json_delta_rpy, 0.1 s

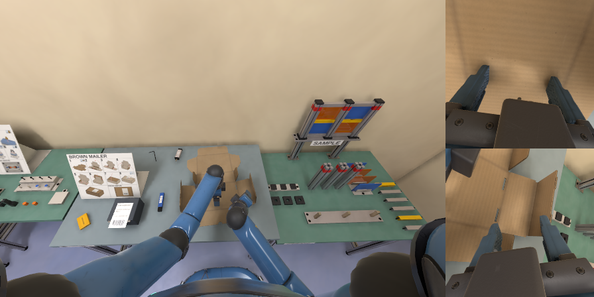R 442 -118 112, 65 -25 -72, 38 -72 58, 60. L 505 8 15, -1 0 -100, -100 1 1, 89. Base. Camera 103 -4 869, 65 -3 -76, -5 -100 0

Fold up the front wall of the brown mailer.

{"right": {"position": {"x": -6.5, "y": -0.6, "z": -1.4}, "rotation": {"roll": 1.7, "pitch": -3.3, "yaw": -1.3}}}
